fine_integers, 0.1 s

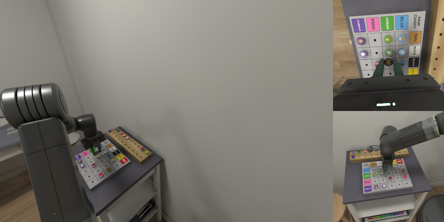R 588 -230 81, 9 0 -100, 1 -100 0, 25. Camera -107 -69 685, 58 -65 -49, -75 -67 0
58802,-22994,8126,31376,150,1406,2474

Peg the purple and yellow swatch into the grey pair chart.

55567,-19057,8143,31417,182,1326,0
